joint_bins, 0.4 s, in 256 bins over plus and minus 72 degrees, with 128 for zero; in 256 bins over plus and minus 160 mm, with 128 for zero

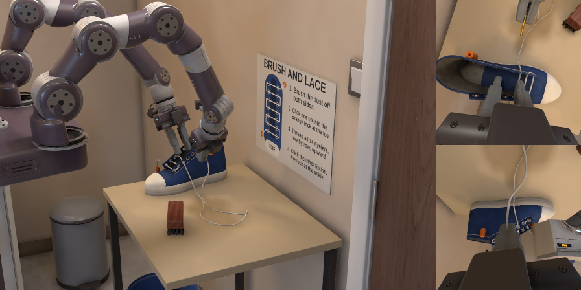R joints 9 38 30 87 63 43 22, 486 -120 136, 12 59 -80, -99 -3 -16, 2. L joints -15 21 63 59 44 28 -113, 488 -1 121, 15 -38 -91, -99 -4 -14, 26. Torso joints 792. Base. Camera -353 -1557 782, 50 80 -35, 85 -53 -1

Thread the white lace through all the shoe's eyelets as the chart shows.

127 143 133 116 146 144 115 0 128 128 128 128 128 128 128 70 128 128 128 128
